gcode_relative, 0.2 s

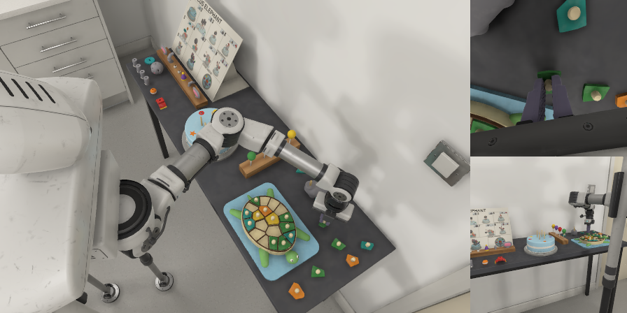R 790 62 819, 0 -1 -100, 81 -59 0, 11. Base. Camera 424 -318 1828, 9 56 -83, 99 -16 0

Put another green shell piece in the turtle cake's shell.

G91 G1 X-24.8 Y18.6 Z25.1 A0.0 B-0.1 C4.9 S0.0
